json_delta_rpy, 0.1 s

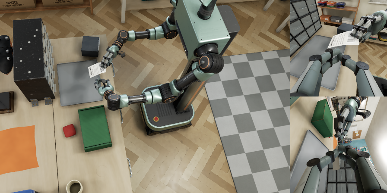R 561 -51 168, 66 75 -11, 17 0 98, 0, tips 0 -6 145, 12 6 146, -12 6 146. L 604 42 165, 18 -85 -49, -98 -19 -1, 0, tips 0 4 144, 12 -4 146, -12 -5 146. Base. Camera 683 783 1652, -20 -36 -91, -96 24 11

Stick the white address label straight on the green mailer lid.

{"right": {"position": {"x": 0.2, "y": 0.4, "z": -0.3}}, "left": {"position": {"x": 0.1, "y": 0.4, "z": -0.1}}, "base": {"forward": 5.5, "left": 21.3, "turn_left": 0.0}}
